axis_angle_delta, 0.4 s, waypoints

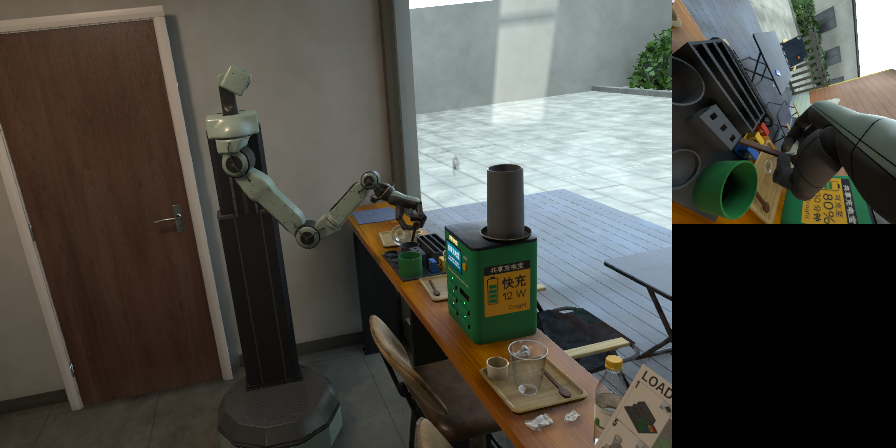R 335 632 172, 53 5 -85, 0 100 6, 0, tips 23 43 129, 25 67 131, 8 54 78, -14 51 70. Base. Camera 2286 30 881, -94 14 -31, 18 98 -11

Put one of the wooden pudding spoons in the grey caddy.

position: -2.3 1.9 1.1; rotation: -0.02 -1.00 -0.01 26.5; thumb: 0.1 0.4 -0.2; index: 0.0 -0.3 -0.2; middle: 0.0 0.0 0.0; ring: 0.0 0.0 0.0
base: 0.0 0.0 0.0
